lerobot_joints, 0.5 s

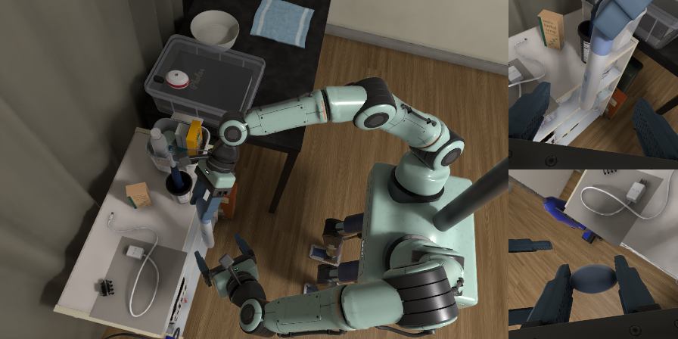R joints -36 51 -21 60 34 53 144, 532 148 224, 18 60 -78, 68 -65 -35, 48. L joints 5 20 -21 107 68 49 51, 466 228 188, 54 -62 -56, -77 -64 -4, 94. Torso joints 325. Camera 405 433 1068, 3 -45 -89, -97 -22 8
{"right_j1.pos": -35.6, "right_j2.pos": 51.5, "right_j3.pos": -21.5, "right_j4.pos": 60.0, "right_j5.pos": 34.1, "right_j6.pos": 52.6, "right_j7.pos": 143.7, "right_grip.pos": 51, "left_j1.pos": 4.7, "left_j2.pos": 19.7, "left_j3.pos": -21.3, "left_j4.pos": 106.7, "left_j5.pos": 67.9, "left_j6.pos": 49.2, "left_j7.pos": 50.7, "left_grip.pos": 100, "t1.pos": 325.2}

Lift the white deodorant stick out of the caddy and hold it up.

{"right_j1.pos": -36.1, "right_j2.pos": 54.0, "right_j3.pos": -20.1, "right_j4.pos": 61.1, "right_j5.pos": 35.9, "right_j6.pos": 48.4, "right_j7.pos": 142.6, "right_grip.pos": 41, "left_j1.pos": 5.3, "left_j2.pos": 21.9, "left_j3.pos": -21.0, "left_j4.pos": 105.2, "left_j5.pos": 68.6, "left_j6.pos": 48.2, "left_j7.pos": 47.1, "left_grip.pos": 100, "t1.pos": 324.9}
